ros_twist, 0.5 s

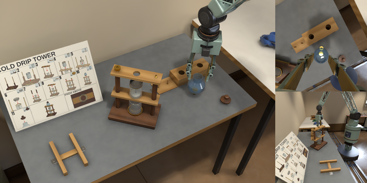R 654 -249 137, 0 0 -100, -90 -43 0, 68. Base. Camera 300 893 1275, 35 -58 -74, -84 -54 3

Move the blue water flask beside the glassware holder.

twist: {linear: {x: 0.000, y: 0.001, z: -0.013}, angular: {x: 0.00, y: 0.00, z: 0.00}}
gripper: {position: 0.068}
cmd_vel: {linear: {x: 0.000, y: 0.000}, angular: {z: 0.000}}
